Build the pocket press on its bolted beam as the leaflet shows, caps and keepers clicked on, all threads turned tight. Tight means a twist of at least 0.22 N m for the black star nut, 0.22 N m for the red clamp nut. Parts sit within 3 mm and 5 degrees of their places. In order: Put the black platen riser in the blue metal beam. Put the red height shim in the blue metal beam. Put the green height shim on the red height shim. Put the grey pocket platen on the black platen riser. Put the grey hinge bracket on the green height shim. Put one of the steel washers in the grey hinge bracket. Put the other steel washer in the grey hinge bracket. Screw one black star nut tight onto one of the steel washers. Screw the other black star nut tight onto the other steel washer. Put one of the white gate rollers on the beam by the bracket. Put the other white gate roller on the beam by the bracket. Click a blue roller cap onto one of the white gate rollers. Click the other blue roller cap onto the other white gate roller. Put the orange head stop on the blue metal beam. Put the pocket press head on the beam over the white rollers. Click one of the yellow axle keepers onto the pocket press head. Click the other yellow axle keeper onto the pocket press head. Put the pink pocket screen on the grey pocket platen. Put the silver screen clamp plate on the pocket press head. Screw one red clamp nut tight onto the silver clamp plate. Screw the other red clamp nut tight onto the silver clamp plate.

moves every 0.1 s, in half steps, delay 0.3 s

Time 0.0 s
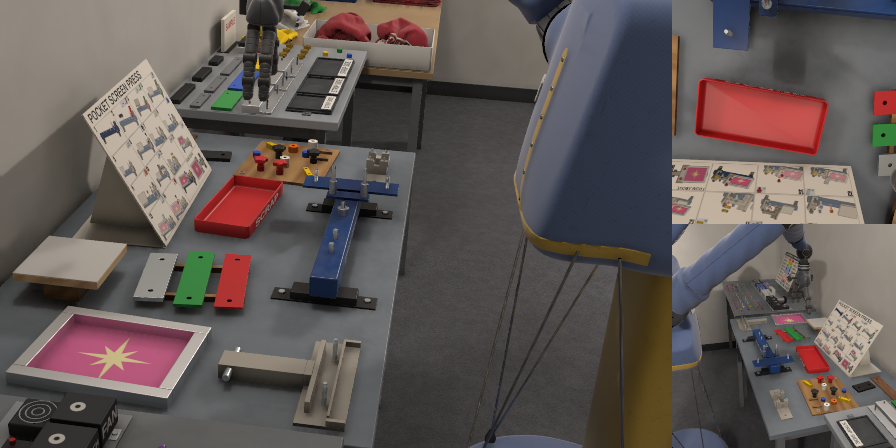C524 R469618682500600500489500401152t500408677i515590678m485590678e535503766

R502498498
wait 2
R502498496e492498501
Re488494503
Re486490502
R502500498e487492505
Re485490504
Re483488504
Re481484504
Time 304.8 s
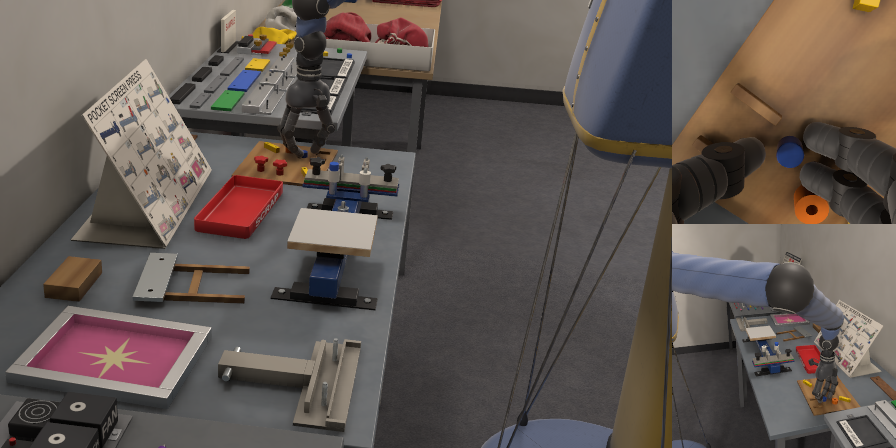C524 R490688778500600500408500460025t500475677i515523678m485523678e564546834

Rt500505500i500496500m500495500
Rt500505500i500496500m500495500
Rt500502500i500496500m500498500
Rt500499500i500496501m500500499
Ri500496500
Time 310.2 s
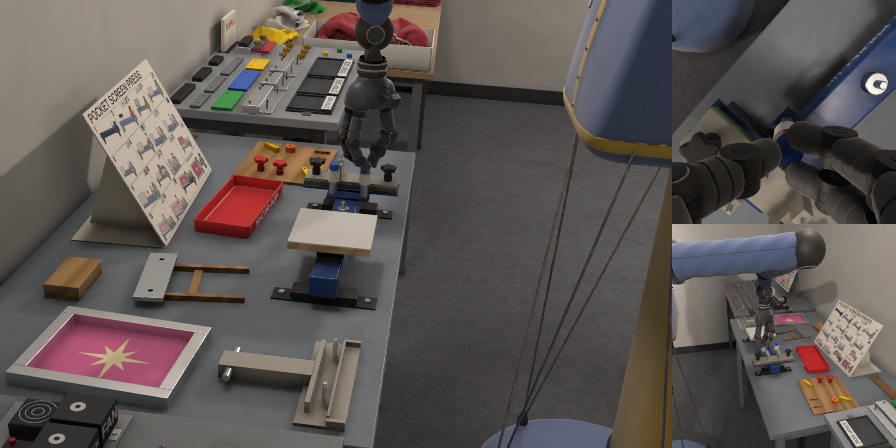C524 R523659685501600498416500446003t500487676i515512677m485512677e526532785

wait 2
R502506498
R502508498
R502512498m500497500
R502514498
R504520498t500506498i500497499
R502526498i500496499m500496500
R502526498
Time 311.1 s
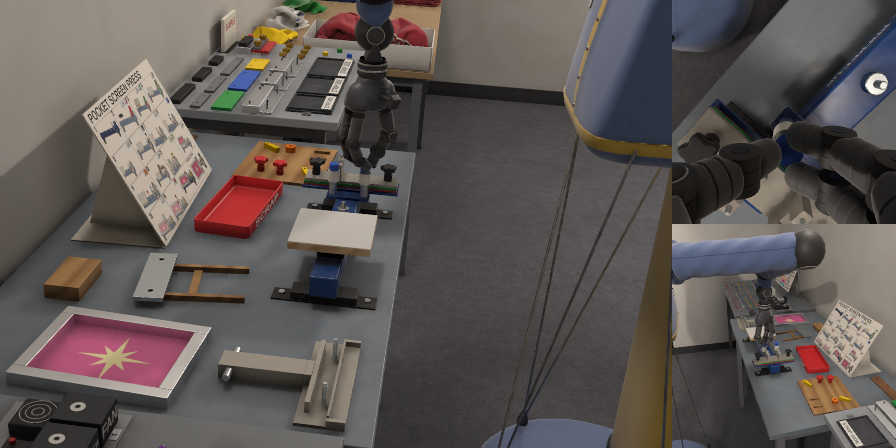C524 R523659685501600498416500446002t500487676i515511677m485512676e526532785

R502528500t500509497i500496499m500496499
R502528500
Rt500511496i500495499m500494499
R502512500e500504500
R502504500t500513495i500494499m500493499
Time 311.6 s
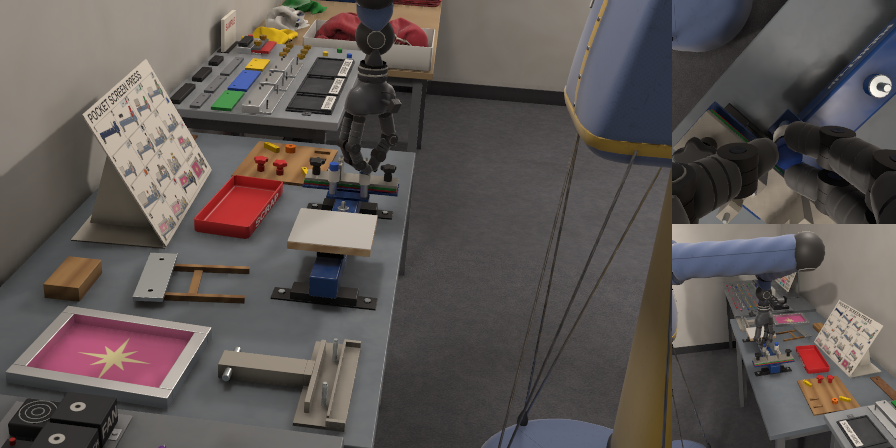C524 R523661685501600498416500446004t500484677i515509676m485512676e525534785

R502498500t500514494
R502494500
R502492500t500515494i500492497m500491497
R502492500
Rt500516493i500490496m500489496
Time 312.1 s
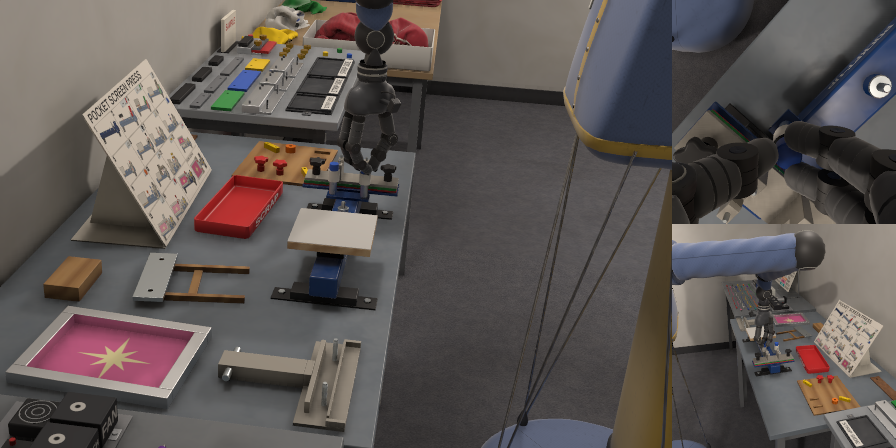C524 R523661685501600498416500446004t500484677i515510677m485512677e525533785

hold
Rt500517492i500488495m500487495
hold
Rt500518491i500487494m500486494
hold
Rt500515493i500490495m500489495
Rt500505499i500496499m500496499
Rt500499500i500501500m500501500
Rt500498500i500502500m500502500
Rt500497500i500503500m500503500
Rt500496500i500504500m500504500
Rt500494500i500510500m500508500
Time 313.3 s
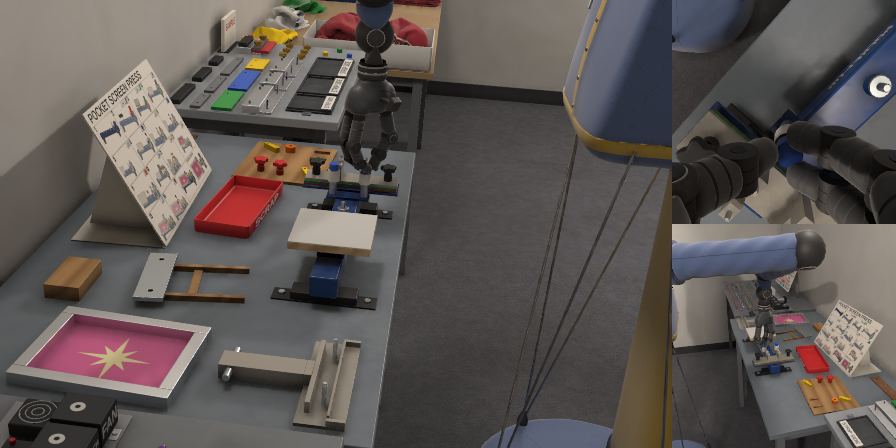C524 R523660685502600498416500446006t500484677i515511678m485513678e525533785

Rt500495499i500511500m500509500
Ri500510500
Ri500503500m500502500
Ri500499500m500499500
Rm500498500
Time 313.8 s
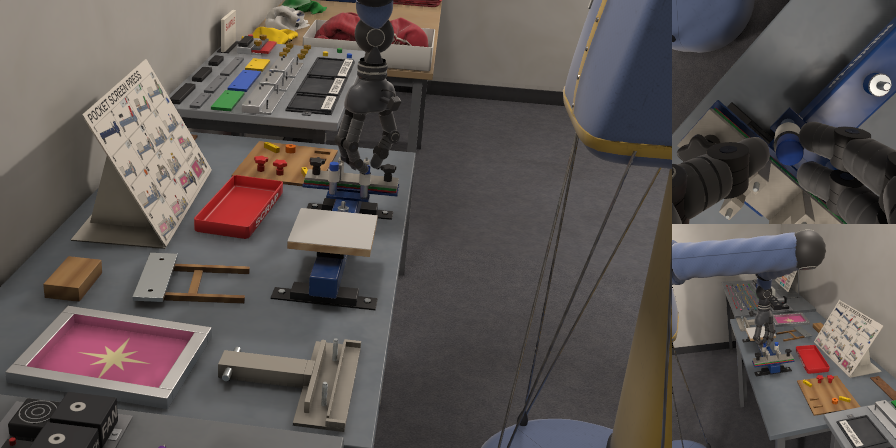C524 R523660685502600498416501446022t500478677i515521678m485522678e525532785

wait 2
R500484500t500495500i500505500m500505500
R497470508m500505500
R486466533500490500500
R475474562500480500500e536474558
R462484590500472500500
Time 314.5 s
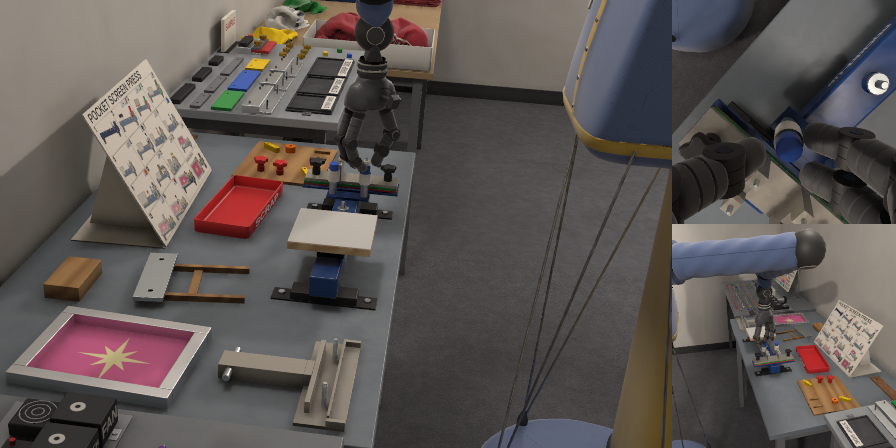C524 R523658685501600498416500446027t500475676i515524678m485524678e526532785

R456494608500466500500
R451498615500464500500e561494589
R451498615502464502500e558490577
R452496613502464502500e559492573
R454496614502464502500e559496569
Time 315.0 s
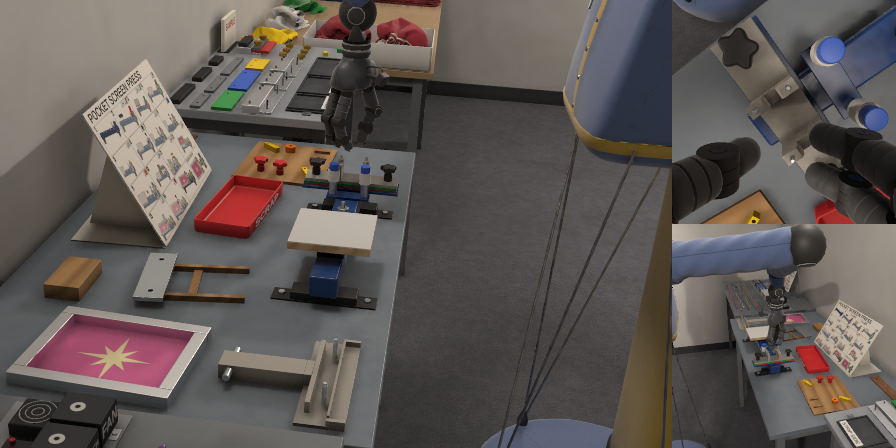C524 R514654707502600498430500429032t500472676i515527678m485527678e536526801

R451496617502464502500e558496563
R451498617502464502500e553496554
R451498615502464502500e547494545
R451496615502464502500
R451496617502462502500
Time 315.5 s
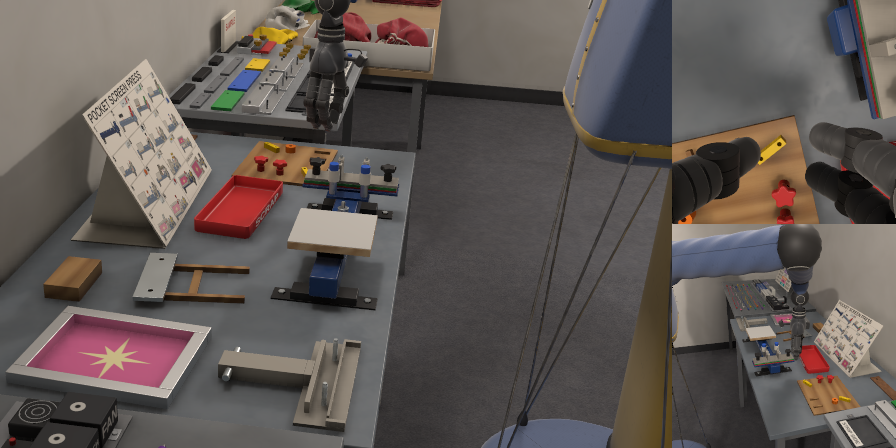C524 R501654738502600499457499410032t500472676i515527678m485527678e552524820

R451498615502462502500
R454508608504462502500e524500521
R459520598504464502500e513504511
R468534575502472502500e507522511
R478546552502484502500e501554512
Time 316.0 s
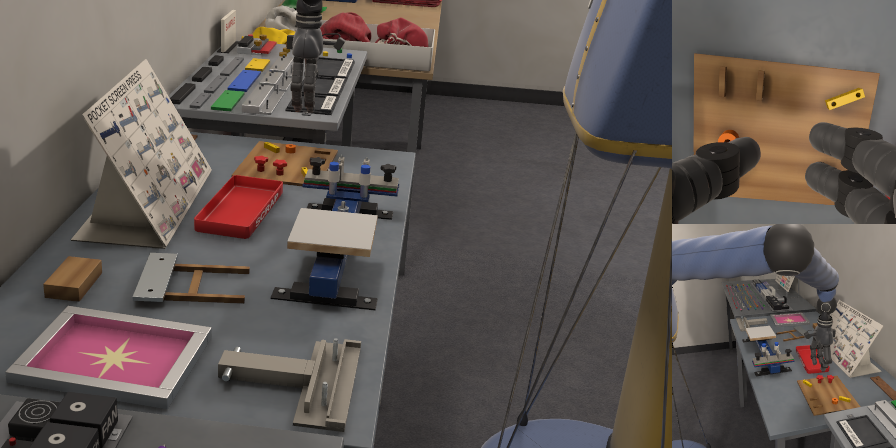C524 R488654769501600499489499401032t500472676i515527678m485527678e563523831

R486556533502492502500e497560510
R492562519e490552501
R497564508502500502500e488542497
R500562500e485538492
R502552498
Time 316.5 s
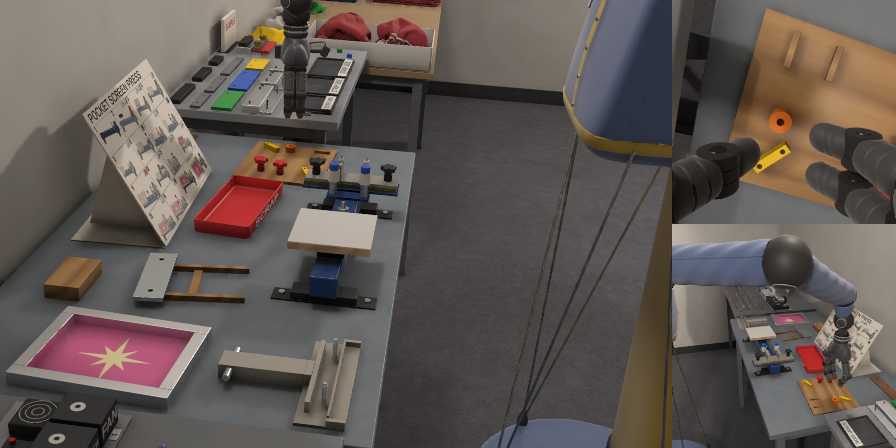C524 R481666785501600499507499400032t500472676i515527678m485527678e565531834

R502538498
R502518500
hold
hold
hold
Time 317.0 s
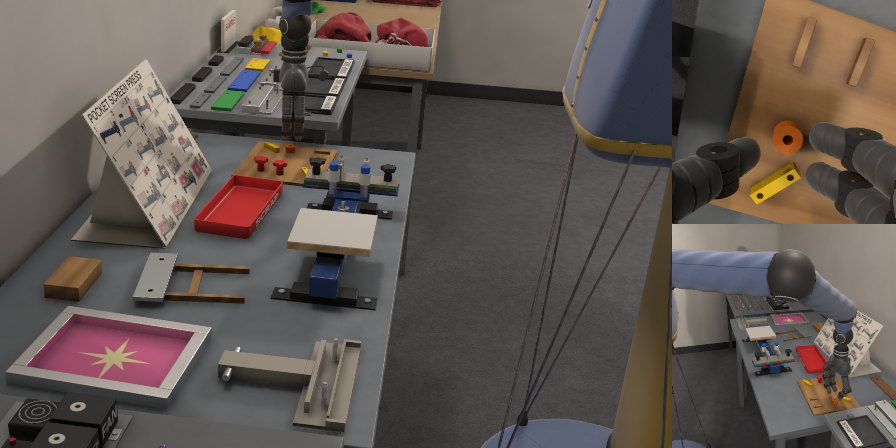C524 R481680786500600500507500400032t500472676i515527678m485527678e562539833

hold
hold
R502496496
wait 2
R500496498
hold
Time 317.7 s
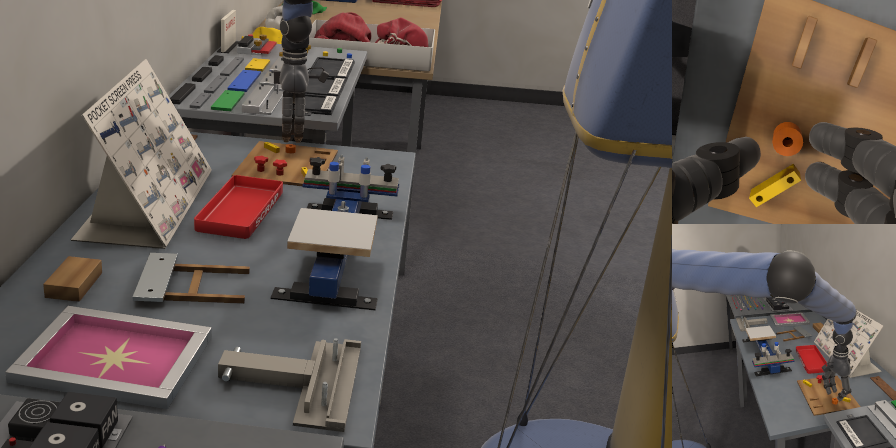C524 R481681786500600500507500400032t500472676i515527678m485527678e562539833

R502496498500498500500
R502498496500492500500
R500500496500484500500
R496506498500478500500
R496514498500476500500
R498524498502484500500
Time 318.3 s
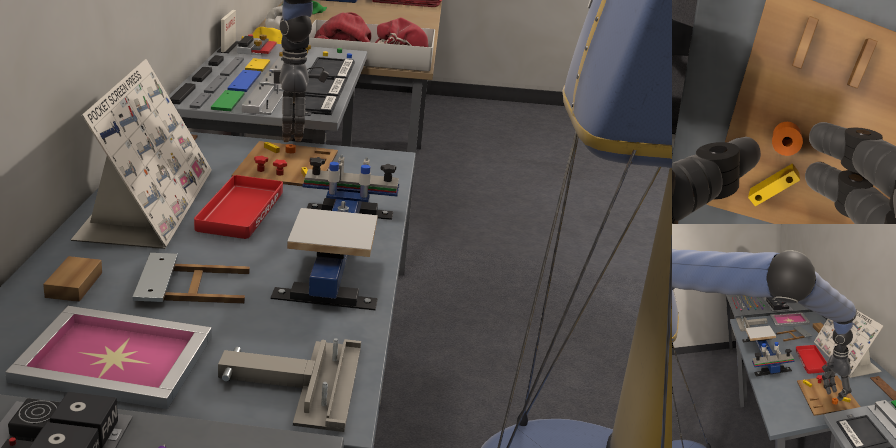C524 R481680786500600500509500400032t500472676i515527678m485527678e562539833

R500530498
R502526498500498502500e489516491
R502516498e496510498
R502504498
hold
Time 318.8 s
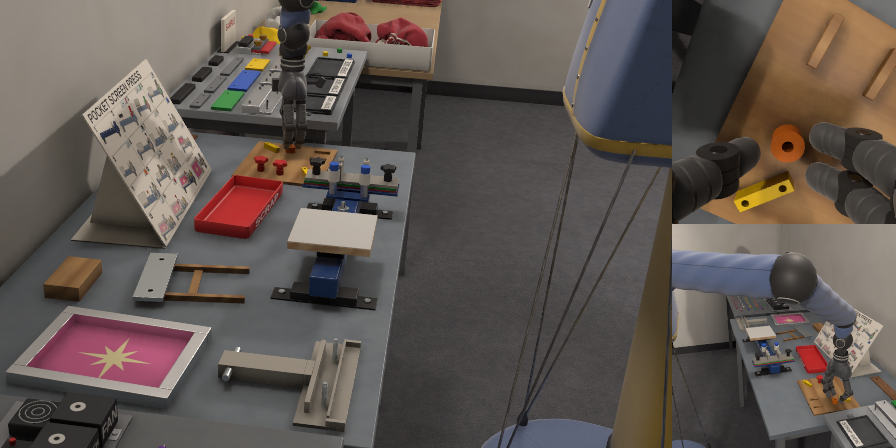C524 R480686786500600500524500403032t500472676i515527678m485527678e560541831

hold
Rt500505500i500496500m500495500
hold
Ri500496500m500495500
Rt500504500i500496500m500495500
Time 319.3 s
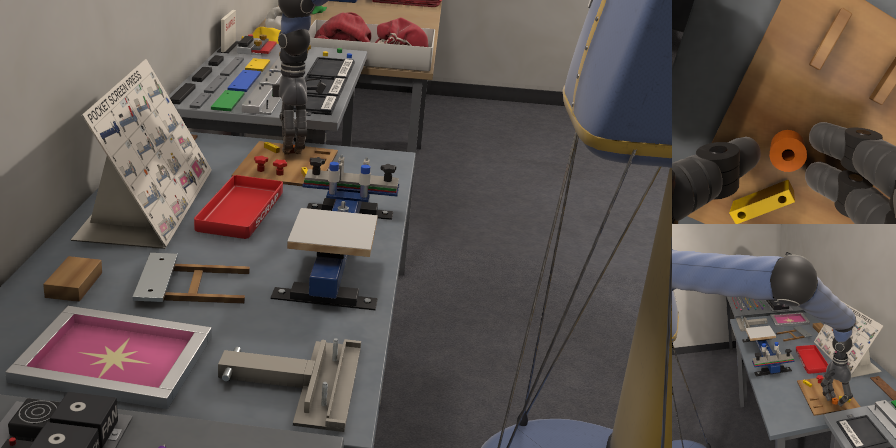C524 R480688786500600500524500403032t500472676i515527678m485527678e560542831

Rt500504500i500496500m500495500
Rt500504500i500496500m500495500
Rt500504500i500496500m500495500
Rt500501500i500501500m500499500
Rt500503499i500499499m500498499
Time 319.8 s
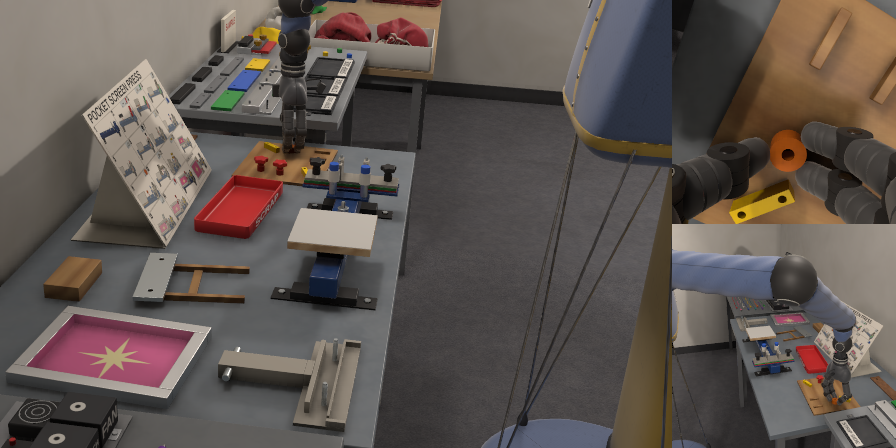C524 R480688786500600500524500403018t500479676i515521678m485519678e560542831

Rt500506497i500496498m500496498
Rt500508497i500494498m500494498
hold
Rt500506498m500494498
hold
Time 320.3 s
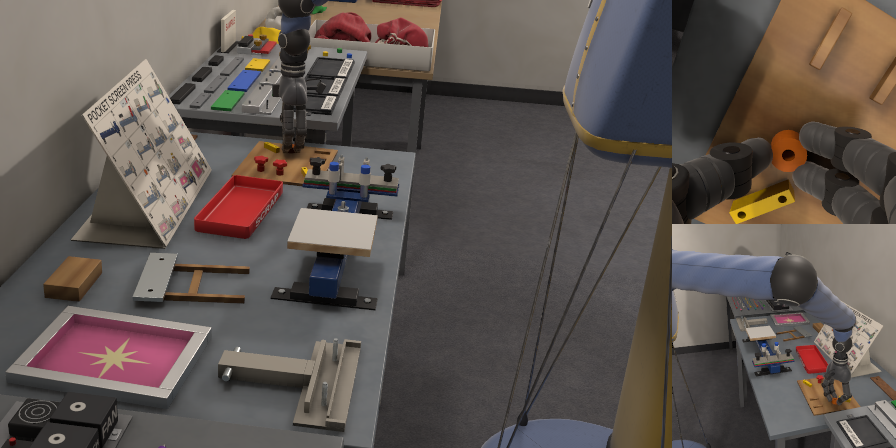C524 R480688786500600500524500403015t500481676i515519677m485517678e560542831

hold
R502484498
R502466498
R502440498
R502418496
R503394490e515446506
R506384483
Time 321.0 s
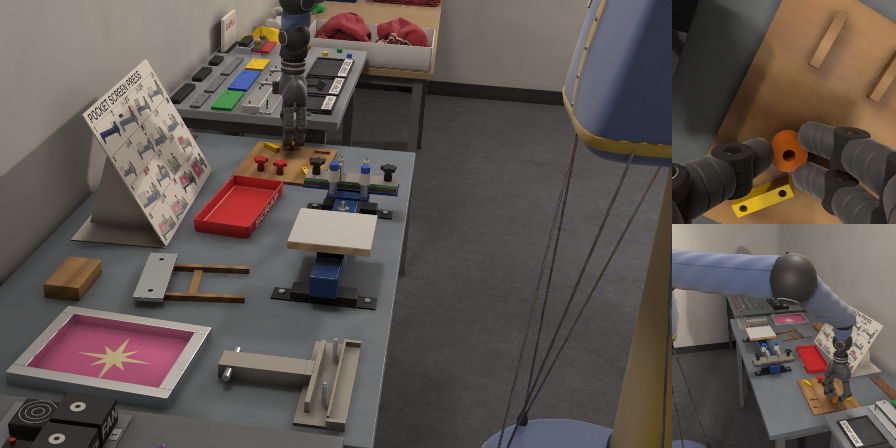C524 R480686786500600500524500403014t500482676i515519677m485517678e561541832

R513388457
R518406427
R525438398e475470473
R531468383500502498500e460482461
R533488377e452494457
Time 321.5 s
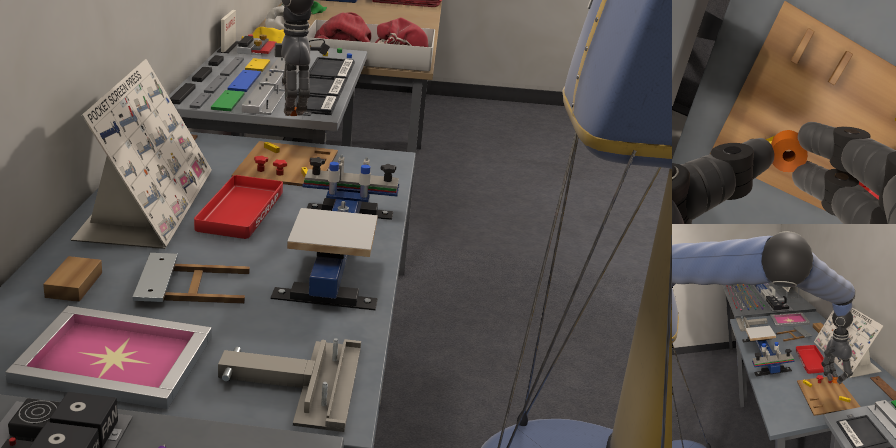C524 R481660782499600500524500403014t500482676i515519677m485517678e566528834

R534496375e449500452
R534498375500500498500
R536498375
R534498375e446506444
R534498375e446504440
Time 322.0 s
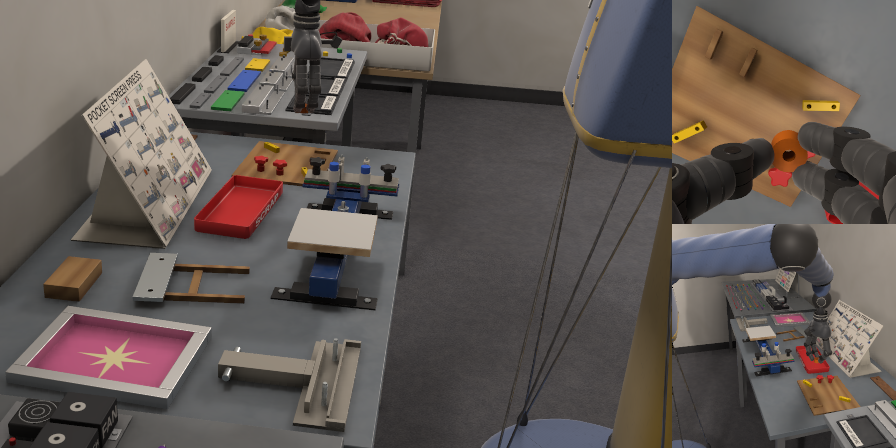C524 R488652753499600501523501403014t500482676i515519677m485517678e556522825

R534496375500502500500e445504434
R534496375e443508428
R534498375e444506422
R533498377e446506418
R535498377e449508414
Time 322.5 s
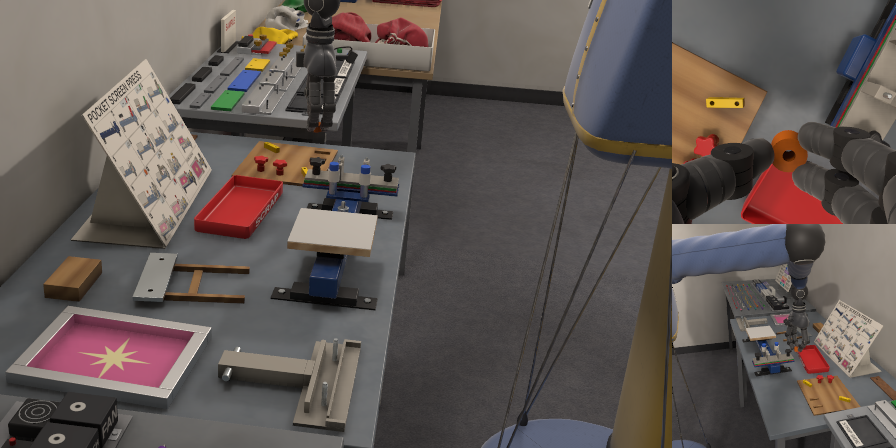C524 R496652721500600501523501403014t500482676i515519677m485517678e541522808

R533498377e451508410
R533498379e456508409
R533498385498502500500e461512411
R527506402e468516422
R520514426
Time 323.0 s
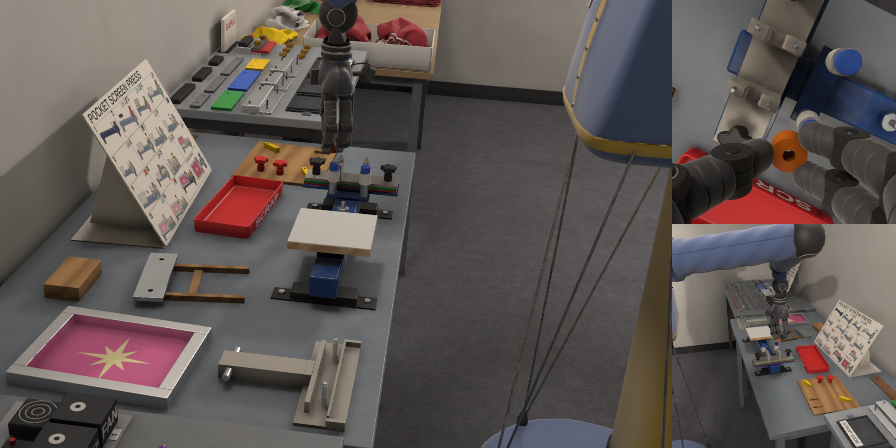C524 R505652689500600501522501403014t500482676i515519677m485517678e526523784

R513522451500500500500
R509526471
R508530483
R505530488
R503530492m500493497
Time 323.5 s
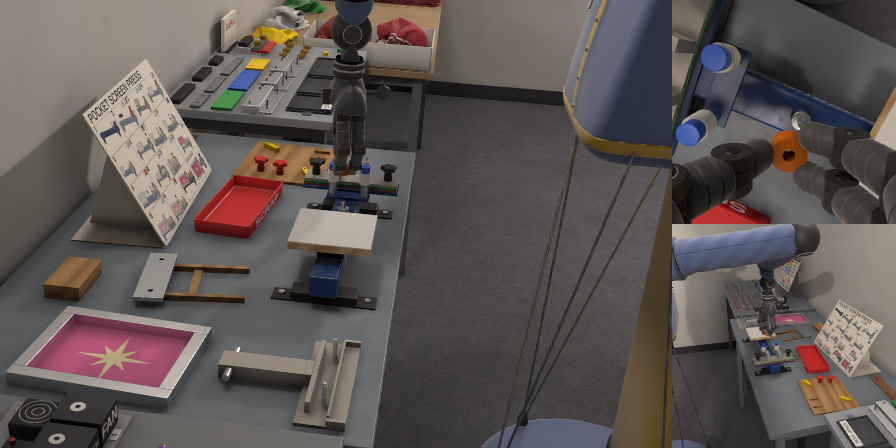C524 R510655667500600501521501402014t500482676i515519677m485517678e518526764

R502526496
R502516498
hold
hold
hold
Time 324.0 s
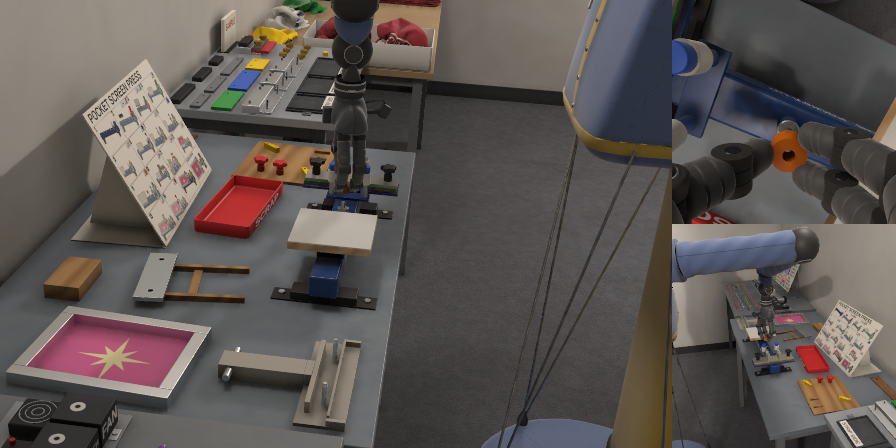C524 R511663664500600501521501402014t500481676i515519677m485517678e516533760

R502506496498500502500
R500516498496500502500
R500518498
R502514498
R502510496
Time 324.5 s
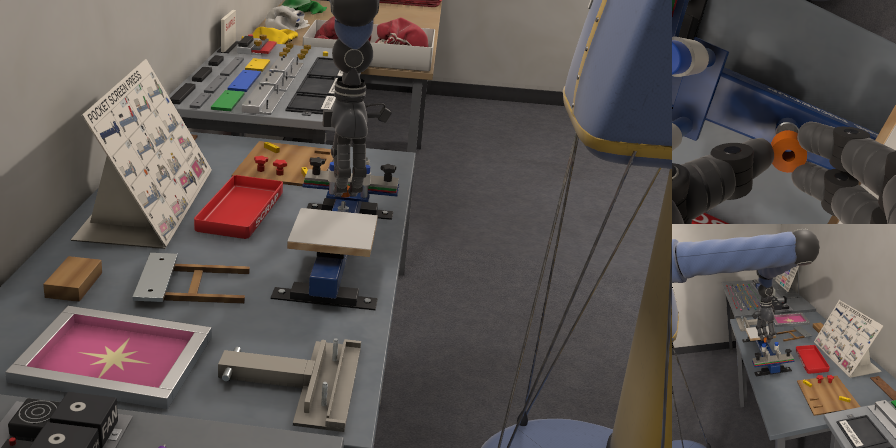C524 R511665664499600500521500402014t500481676i515519677m485517677e516534761

R502510498
R502512498e500508502
R502514498e498508498
R500510498
hold
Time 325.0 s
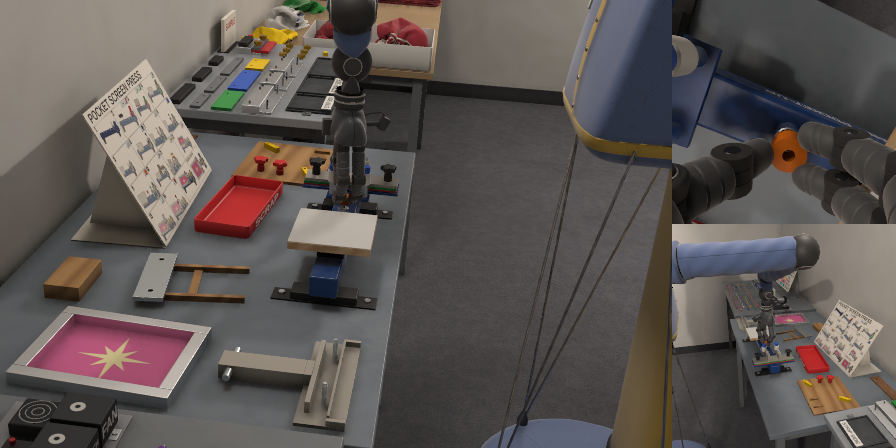C524 R511669664499600499521499402014t500481676i515519677m485517677e516537762

hold
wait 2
Rt500503499i500498500m500497499
Rt500500499i500499500m500499500
Rt500498500i500502500m500501500
Rt500497500i500503500m500503500
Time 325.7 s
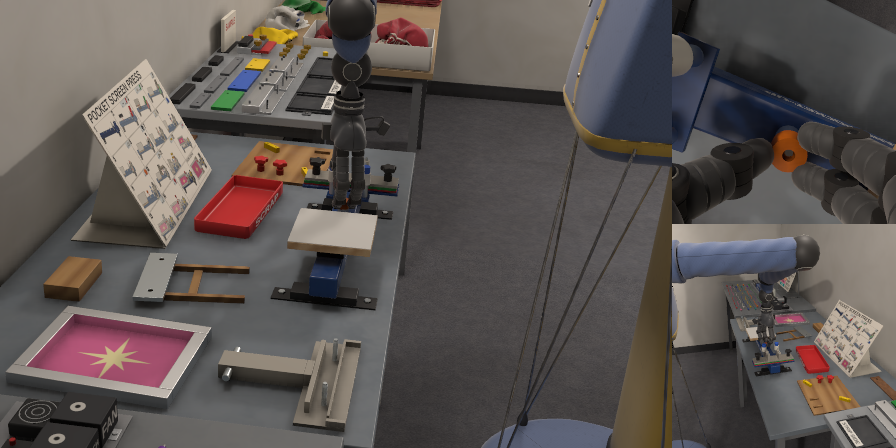C524 R511671664499600499521499402014t500481676i515519677m485517678e516538761

Rt500497500i500504500m500504500
Rt500495500i500506500m500507500
Ri500503500
Rt500496500i500502500
hold
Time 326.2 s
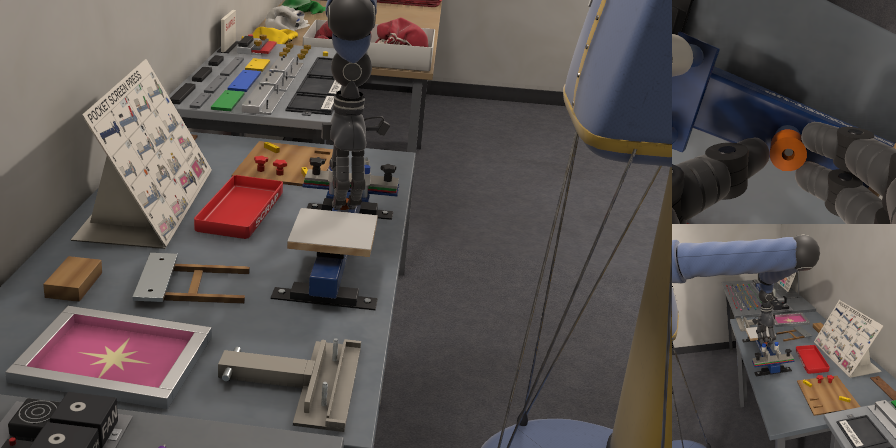C524 R511671664499600499521499402021t500478676i515522678m485520678e516538761

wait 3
R502486498
R502472498
R502454498
R502446498
R500450498
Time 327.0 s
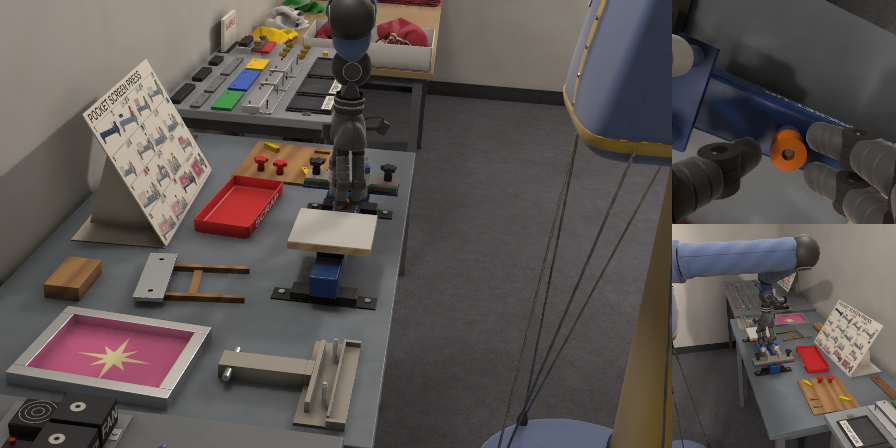C524 R511671664499600499521499402029t500473676i515525678m485525678e516538761

R502464498
R502480498
Re502492500
hold
R500498496
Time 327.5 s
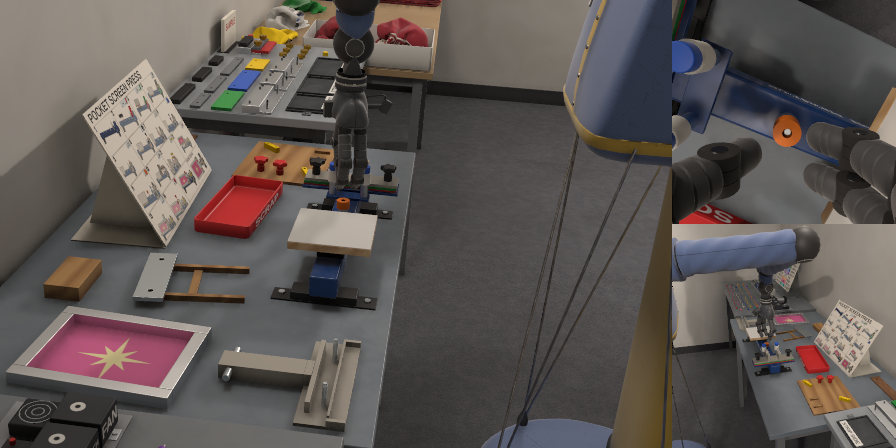C524 R511660664499600499521499402030t500473676i515525678m485525678e517531763

hold
R502498498 B500505500
B500514500
B500525500
B499536500
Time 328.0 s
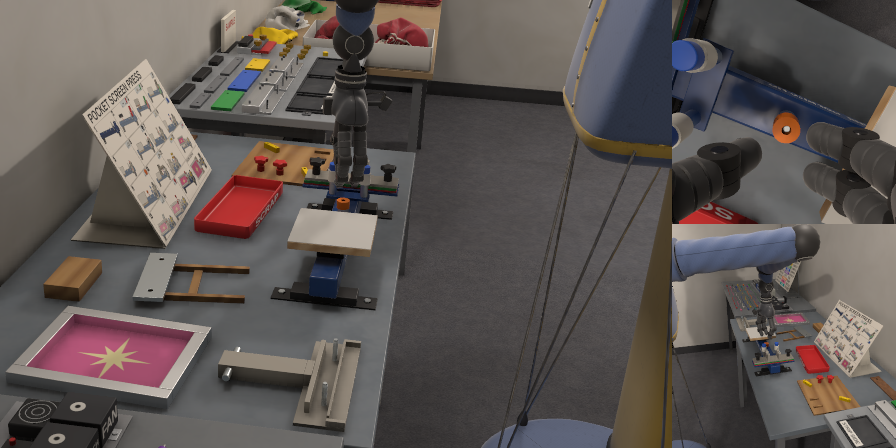C524 R511659664499600499521499402030t500473676i515525678m485525678e517529763

B499546500
B499554500
B500560501
B500565501
B499568501
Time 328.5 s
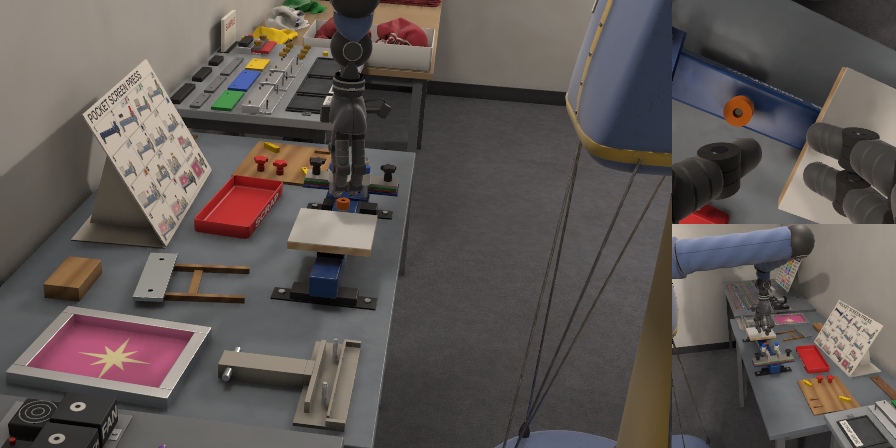C524 R509659649499600499521499402030t500473676i515525678m485525678e516529747

B499570500
B499570500
B499568501
B499564501
B500559501
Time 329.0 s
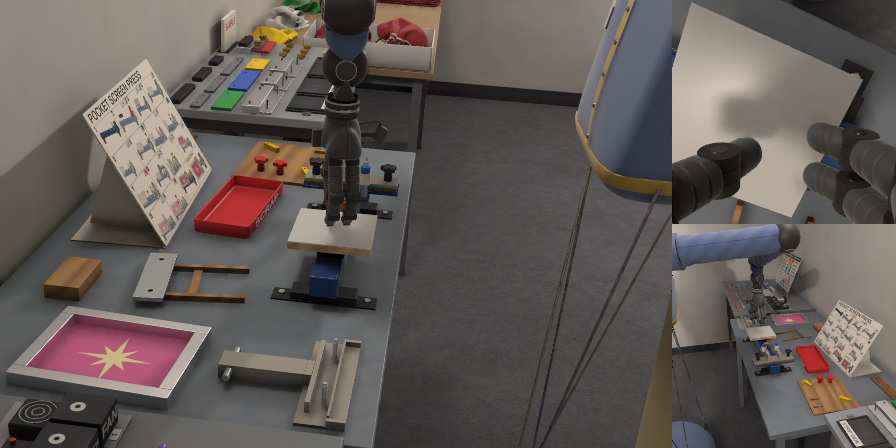C524 R506659615499600499522499402030t500473676i515525678m485525678e512529714

B500552500
B499543500
B499534500
B500523501
B500512501
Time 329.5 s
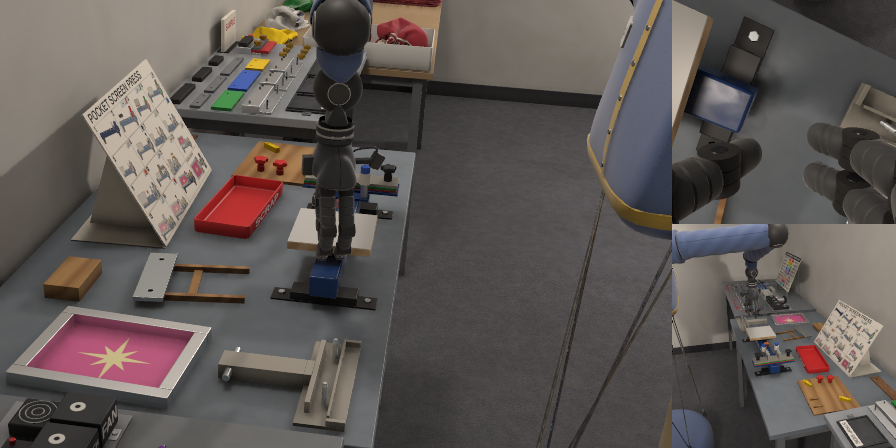C524 R503659583499600499522500402030t500473676i515525678m485525678e509529682

hold
hold
hold
hold
hold
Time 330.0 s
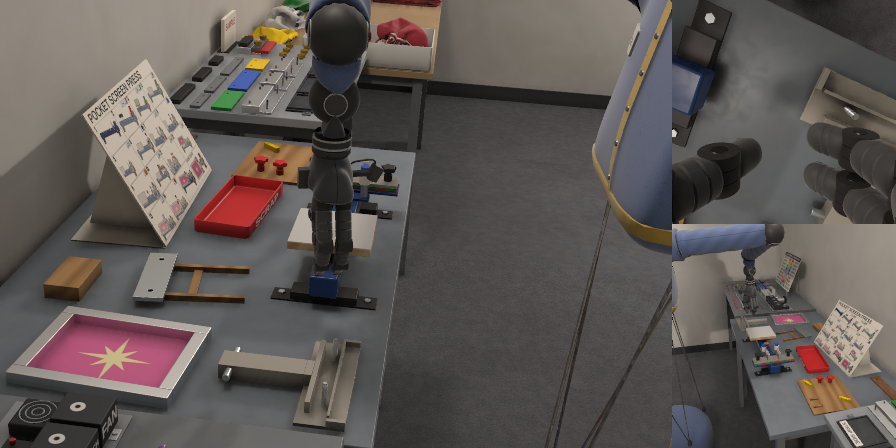C524 R502659572499600500522500402030t500473676i515525678m485525678e508529671

hold
hold
hold
R498504486500504500500t500494500i500507500m500506500
R493514467500510500500t500489500i500512500m500512500
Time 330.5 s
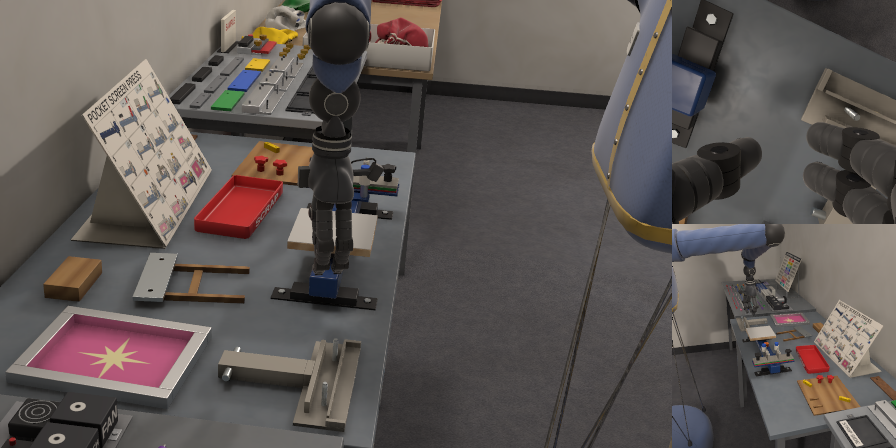C524 R502659572499600499522499402030t500473676i515525678m485525678e508529671

R488526442500516500500
R480536421502522500500m500507500
R474546403502528500500e478546407
R473554393500532500500e481554395
R475550399500530502500
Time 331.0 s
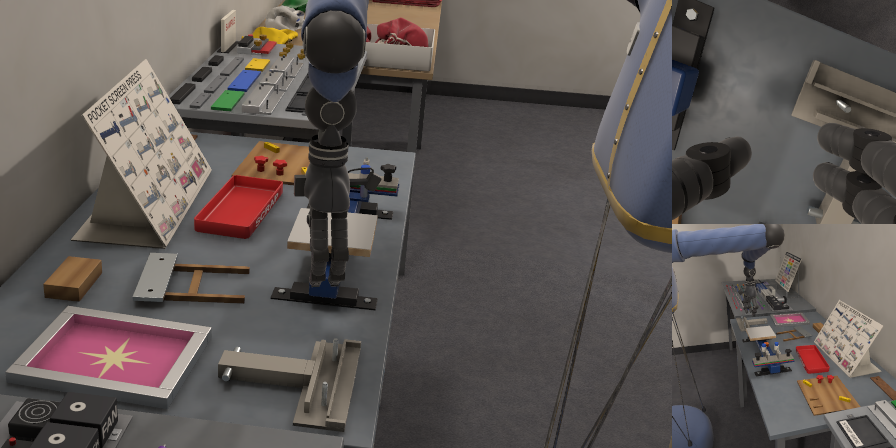C524 R500662566500600499515499401048t500464676i515534678m485534678e506533665

R479542415500526502500
R486536444500518502500
R493530471
R499516490500502502500
hold
